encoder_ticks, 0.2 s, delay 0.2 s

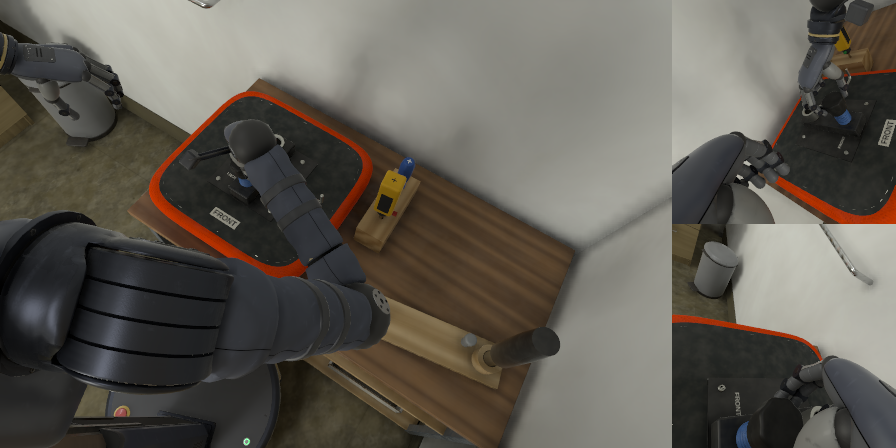R joints 16 34 -39 115 29 -67 15, 465 -122 174, 0 0 -100, 85 53 0, 46, tips 14 15 124, 24 77 125, 6 76 125, -9 40 60, -21 39 54. L joints 21 39 -23 125 60 -77 -11, 441 130 300, 6 -8 -99, -54 84 -10, 61, tips 15 -9 125, 21 -85 126, 4 -85 125, -12 -86 122, -27 -88 109. Torso joints 839. Base. Camera 22 -361 902, 43 3 -90, 19 -98 6
2235,2437,1609,3352,2374,1281,2220,46,14,15,124,24,77,125,6,76,125,-9,40,60,-21,39,54,2282,2494,1783,3472,2732,1169,1921,61,15,-9,125,21,-85,126,4,-85,125,-12,-86,122,-27,-88,109,839,0,0,2048

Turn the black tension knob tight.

2163,2199,1633,3346,1885,979,2671,31,18,34,121,23,68,124,6,67,123,-10,41,56,-21,40,52,2281,2495,1784,3471,2733,1171,1919,61,15,-9,125,21,-86,126,4,-85,125,-12,-86,122,-27,-88,109,839,0,0,2048
